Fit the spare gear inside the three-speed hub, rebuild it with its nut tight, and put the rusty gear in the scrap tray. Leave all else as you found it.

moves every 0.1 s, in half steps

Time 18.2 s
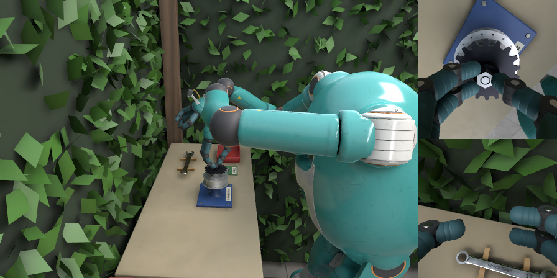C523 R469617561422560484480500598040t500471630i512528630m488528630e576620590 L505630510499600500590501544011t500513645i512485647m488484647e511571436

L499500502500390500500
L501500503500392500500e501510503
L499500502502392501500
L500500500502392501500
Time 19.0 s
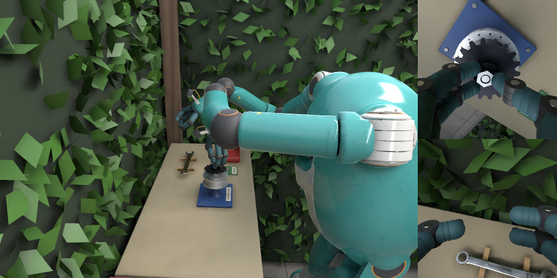C523 R469617561422560484480500598040t500471630i512528630m488528630e576621590 L504630510500600499441501580011t500513645i512485647m488485647e511573436

L500502500502392501500
L498500499502390501500
L498500496501392503500m500508496e502512497
L499502495499390502500
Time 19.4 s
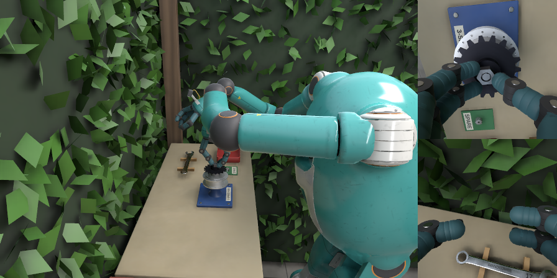C523 R469617561422560484480500598040t500471630i512528630m488528630e576620590 L504630510500600500401500511010t500513645i512485647m488487646e512574436

L500502496500392500500
L502502497500392500500
L502502497499392502500
L504502498499390502500
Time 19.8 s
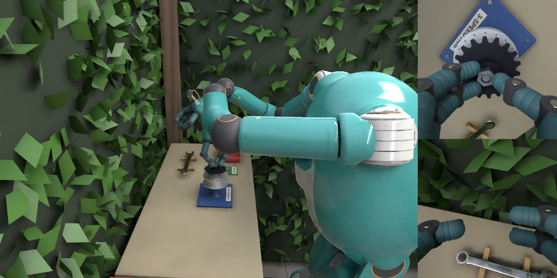C523 R469617561422560484480500598040t500471630i512528630m488528630e576620590 L504630510501600500424500435011t500513645i512485647m488486646e512576435

L504502498501398503500t500491497i500509497m500506498
L503502499502440501500t500497499i500503499m500502499
L503502499500484500500t500501500i500499500m500499500
L502502501500508500500t500502500i500497500m500498500
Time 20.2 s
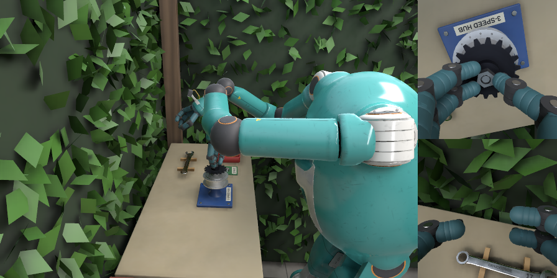C523 R469617561422560484480500598040t500471630i512528630m488528630e576620590 L504630509500600501462501408012t500514645i512485647m488485647e512576435

L502502501500524500500t500503500i500496500m500497500
L499500502500560500500t500503500i500495500m500496500
L497500501498594499500t500503500i500497500
L497500501498610499500
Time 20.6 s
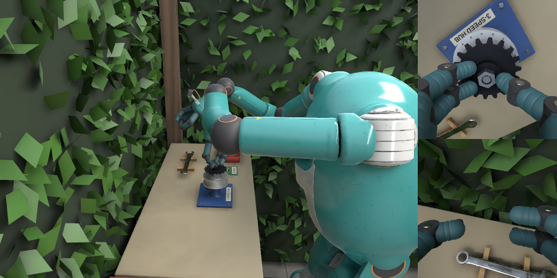C523 R469617561422560484480500598040t500471630i512528630m488528630e576620590 L504630510500600500426500432019t500518645i512480647m488482647e512575435

L499500502500614500500t500502500
L499498502500614500500
L501500503498614499500t500501500
L501500503498614499500t500501500
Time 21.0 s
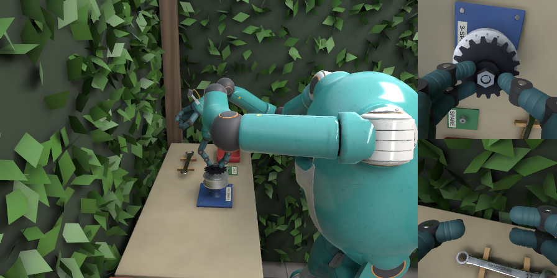C523 R469617561422560484480500598040t500471630i512528630m488528630e576620590 L504630510500600500400500501022t500520645i512480647m488481647e512573436

L501500503499614497500
L500500500499614497500
L502500501500614500500e500502500
L502500501500616500500
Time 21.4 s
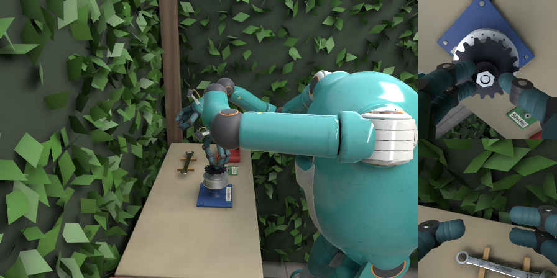C523 R469617561422560484480500598040t500471630i512528630m488528630e576620590 L505630510500600500444500583023t500520645i512480647m488481647e512573436

L502500501498614499500
L502500501499614497500
L503500499501614498500
L501500498501614498500
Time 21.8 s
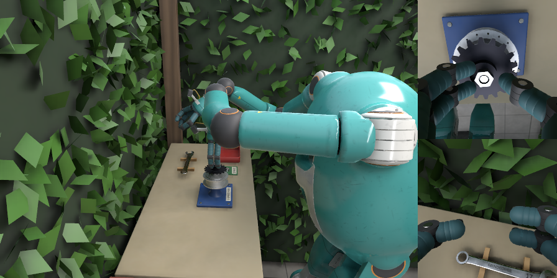C523 R469617561422560484480500598040t500471630i512528630m488528630e576620590 L505630511500600500528500596023t500520645i512480647m488481647e512572436

L501500498498614499500
L501500498498614499500
L503500499501614498500
L501500498501614498500
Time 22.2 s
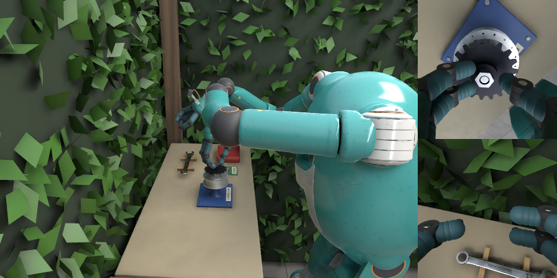C523 R469617561422560484480500598040t500471630i512528630m488528630e576620590 L505630510500600500586500551023t500520645i512480647m488481647e511571436

L499500497500614500500
L499500497498616499500
L501500498498616499500
L500500500499614497500
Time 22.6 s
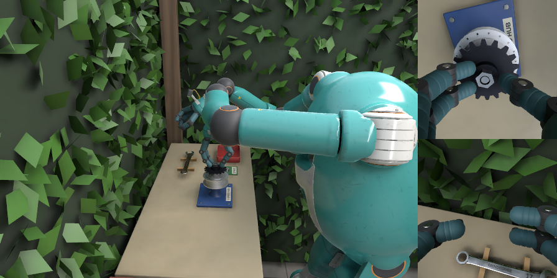C523 R469617561422560484480500598040t500471630i512528630m488528630e576620590 L505630510500600500590500457023t500520645i512480647m488481647e511570435

L498500499501606498500
L498500499500566500500
L498500499500524500500
L500500500
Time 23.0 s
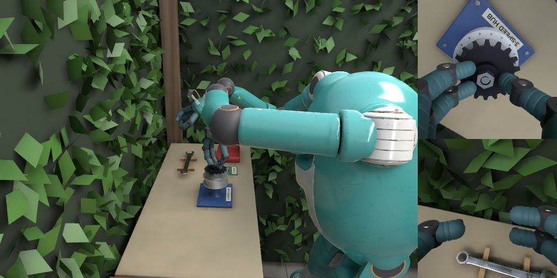C523 R469617561422560484480500598040t500471630i512528630m488528630e576620590 L505630510500600500558500419023t500520645i512480647m488481647e511570435

hold
Lt500497500i500505500m500504500
Lt500496500i500506500m500505500
Lt500496500
